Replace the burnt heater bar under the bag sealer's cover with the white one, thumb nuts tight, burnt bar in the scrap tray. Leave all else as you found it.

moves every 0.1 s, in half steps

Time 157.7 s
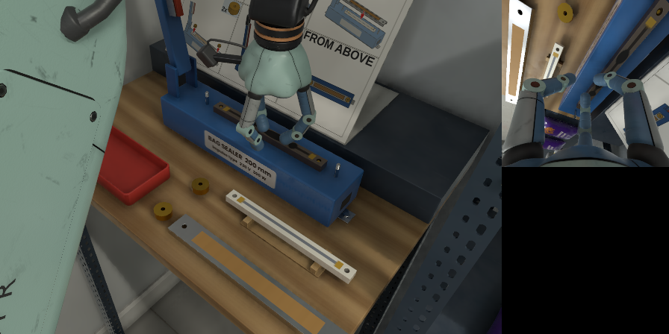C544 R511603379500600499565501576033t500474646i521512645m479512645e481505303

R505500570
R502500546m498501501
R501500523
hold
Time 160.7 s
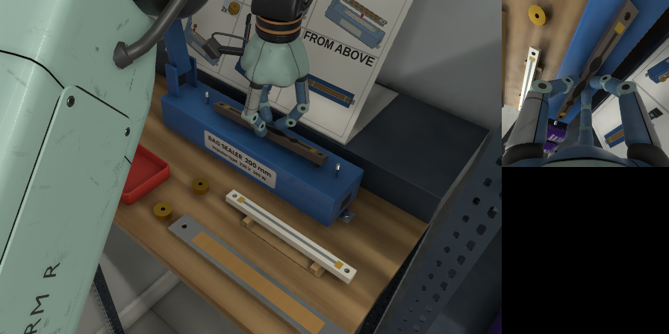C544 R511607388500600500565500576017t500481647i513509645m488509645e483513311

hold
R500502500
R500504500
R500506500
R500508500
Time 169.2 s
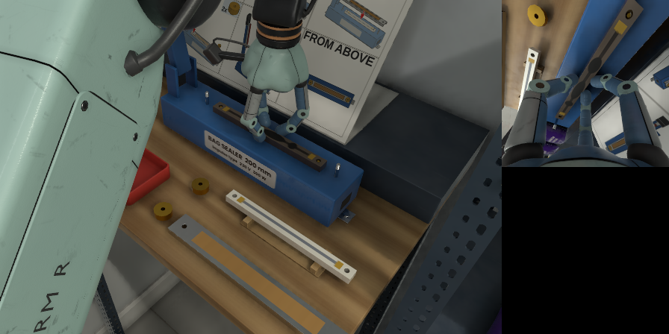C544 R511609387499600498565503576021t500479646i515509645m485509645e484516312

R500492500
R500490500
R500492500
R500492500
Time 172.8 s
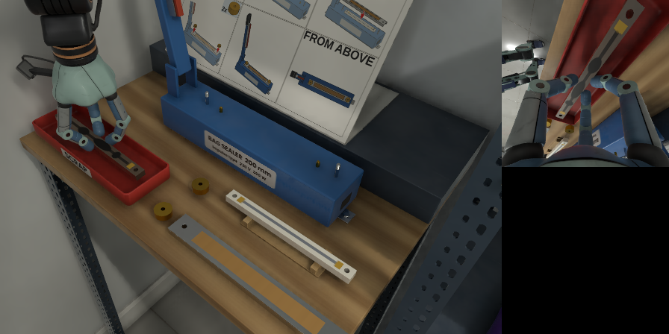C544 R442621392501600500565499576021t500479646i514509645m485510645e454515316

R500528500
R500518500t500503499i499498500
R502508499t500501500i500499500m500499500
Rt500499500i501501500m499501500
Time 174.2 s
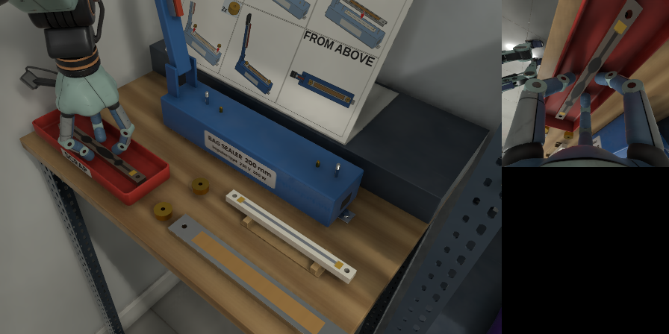C544 R442625392501600500565499576034t500474647i522513646m479513646e454517318

R502466499
R512458492
R530464482t500498500i502501500m498501500
R558478469
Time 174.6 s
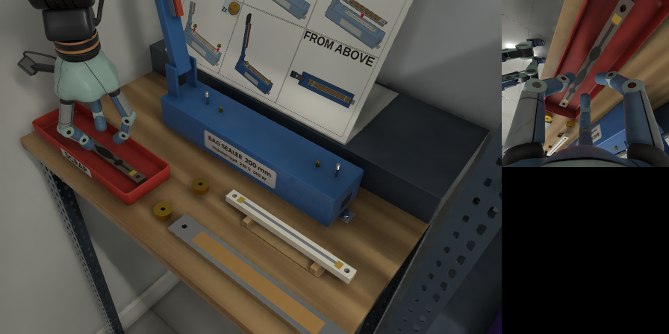C544 R445617390501600501565499576035t500474647i522513646m478513646e455512314

R580494458498500501500
R590500452
R593502449
R592502450497500500500
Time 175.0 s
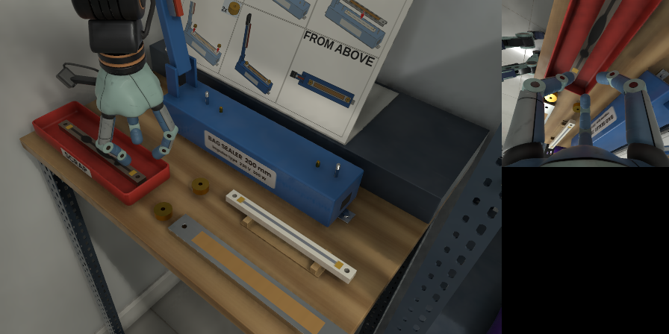C544 R463616380500600501565499576039t500472647i524514646m476513646e464505307

R593500449
R592500450
R593502449498502501500
R592502450
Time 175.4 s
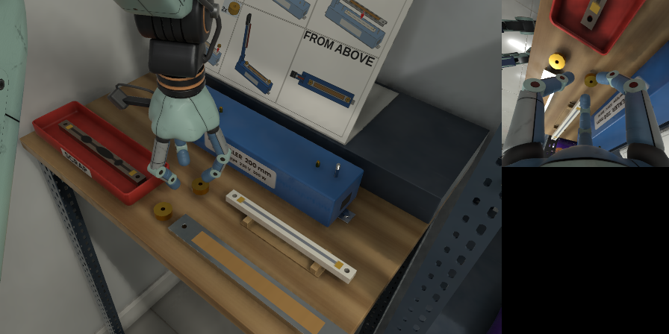C544 R483617368499600500565501576039t500472647i524514646m476514646e472501300

R590500452497500500500
R592500450
R592500450
R587500451
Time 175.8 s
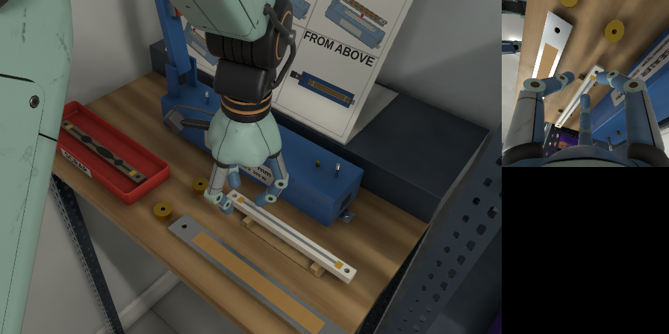C544 R503617357499600499565502576039t500472647i524514646m476514646e479498295

R580502458497500500500
R562502468
R540502479
R519500489
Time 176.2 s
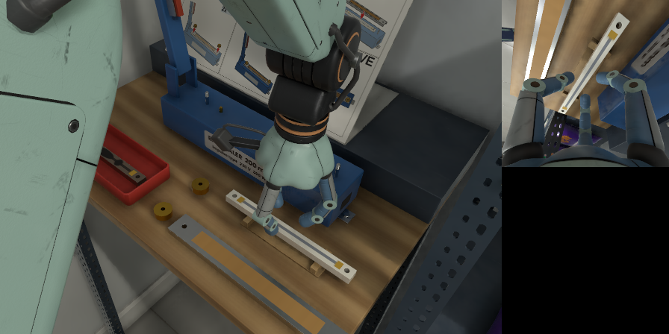C544 R517617349498600498565503576039t500472647i524514646m476514646e484498293

hold
R500500500500500500500
R498500501
hold
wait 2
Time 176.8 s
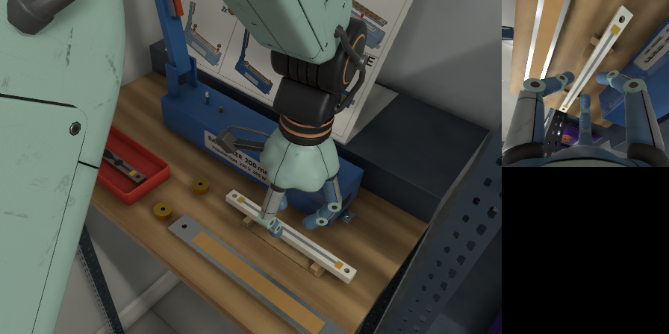C544 R518617349498600498565503576039t500472647i524514646m476514646e484498293

R503512500
R506524500
R503526500
R500522500
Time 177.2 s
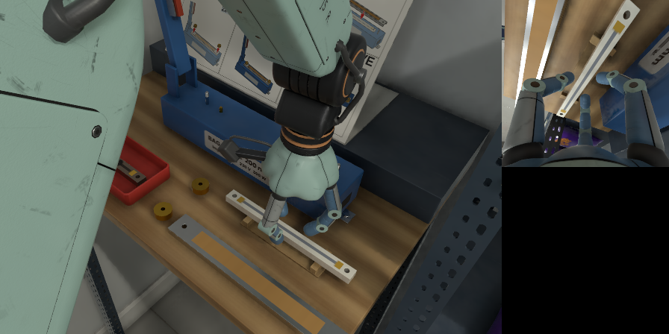C544 R518621349498600498565503576039t500472647i524514646m476514646e485500295

R500514500
R500504500
hold
Rt500507500i495497500m505497500
Rt500503500i499499500m502499500
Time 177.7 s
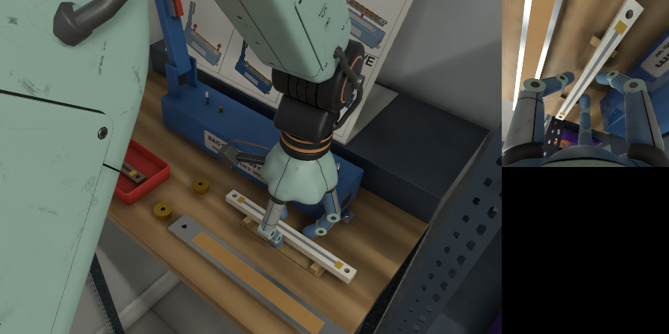C544 R518622349499600498565503576037t500473647i523514646m477513646e486501295

Rt500505498i495497498m505497498
Rt500506500i496497500m504498500
Rt500505500i497498500
Rt500501501i498499501
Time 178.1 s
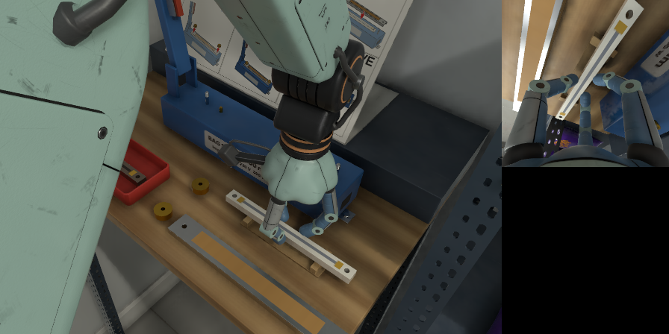C544 R518622349498600498565503576027t500479647i519511646m481511646e486501295

Rt500497499i501500500m504498500
Rm504497500
Rt500504499i498498499m502498499
Rt500507499i495497498m504497498
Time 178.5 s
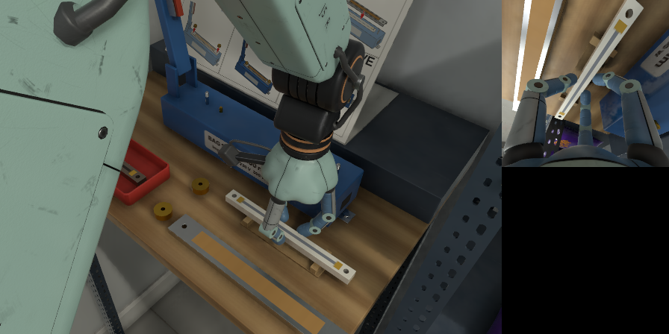C544 R518622349499600498565503576025t500478646i518510646m484510647e486501295

hold
hold
hold
R500486500
R500470500i498497499
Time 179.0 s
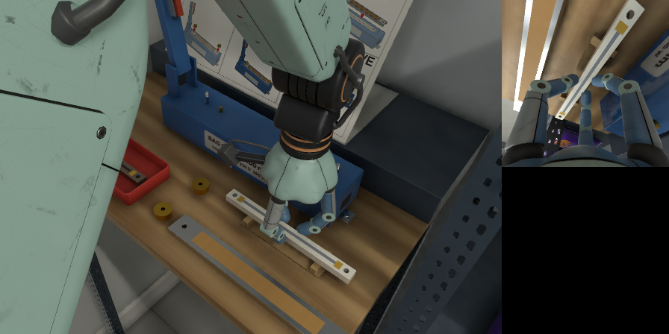C544 R518621349498600498565503576022t500480647i516510646m485510646e485500295

R498456504
R498446513
R496436532
R492436552
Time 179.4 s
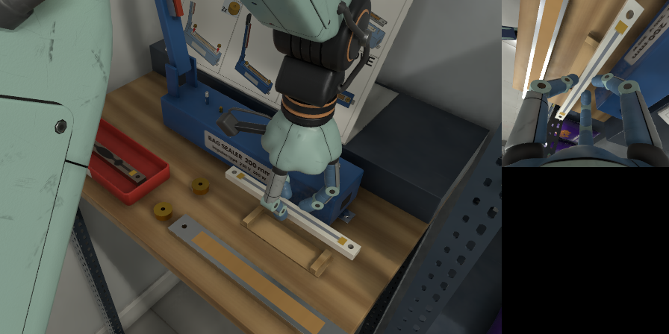C544 R518610352499600498565502576022t500480647i516510646m485510646e483497292

R486454573
R482476589
R481490595
R481494595
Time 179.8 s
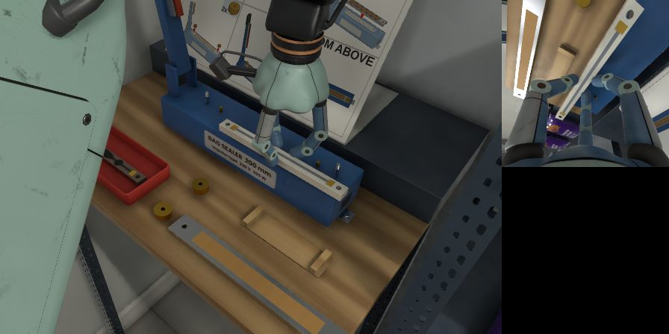C544 R514603370498600497565503576022t500480647i516510646m485510646e483503300

R482496589
R484500580
R489512552
R497520524
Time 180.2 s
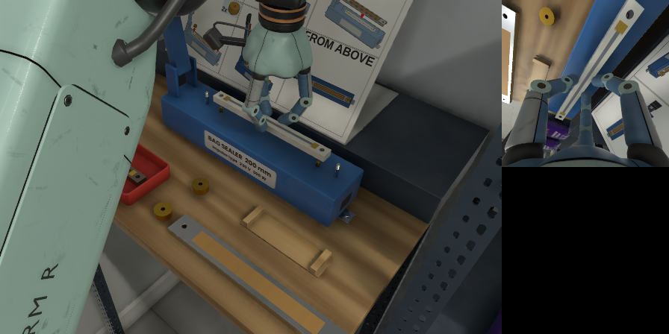C544 R511604387498600497565503576022t500480647i516510646m485510646e483513311

R500514506
R500504500
hold
hold
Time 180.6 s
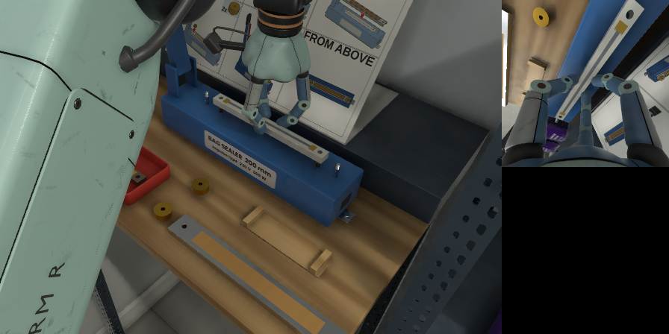C544 R511605387498600498565503576022t500480647i516510646m485510646e484514311

R502504499
R502508499498498501500
R500510500
R500508500
